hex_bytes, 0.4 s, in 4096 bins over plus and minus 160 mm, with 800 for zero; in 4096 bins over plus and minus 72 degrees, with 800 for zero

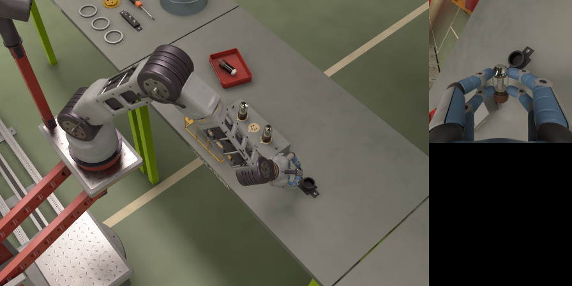R 273 1304 767, 57 70 42, -2 53 -85, 21, tips 19 -19 145, 18 19 145, -18 18 145, -18 -18 145. Base. Camera 1388, 2 83 56, 100 -2 0

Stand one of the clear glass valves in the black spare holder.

99C8288718F7A1C541F1F800800800800800800800800800800800800800800800
